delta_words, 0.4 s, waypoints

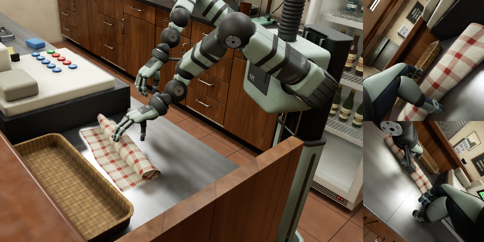R -78 529 1081, 1 100 -1, -76 0 -66, 22, tips 13 22 104, 18 56 106, 3 57 105, -10 57 102. L -122 581 867, -30 93 -22, 79 37 49, 81, tips 13 10 103, 18 -87 105, 3 -89 106, -11 -90 103. Base. Camera 632, 3 51 86, 100 -7 0

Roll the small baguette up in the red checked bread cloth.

R right 0 open 1t500500500i500500500m500500500r500500500 L left 2 down 24 near 1 tipaway 0t500500500i500498500m500501500r500500500 B500500500
